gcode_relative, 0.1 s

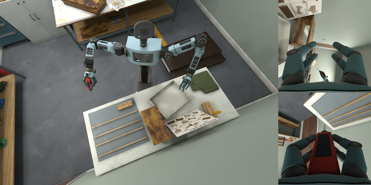R 461 -440 413, 74 -7 -67, 9 100 0, 35, tips 19 -27 129, 19 24 129, -19 25 130, -19 -24 130. L 344 423 317, 93 -37 2, 5 17 98, 40, tips 18 28 131, 19 -28 131, -19 -29 131, -19 28 131. Base. Camera 794 101 1335, -33 -9 -94, -14 99 -4

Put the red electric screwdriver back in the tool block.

T1 G91 G1 X0.0 Y0.0 Z0.0 A0.0 B0.0 C0.0 S19.9
M100 (base) -4.1 4.3 1.8
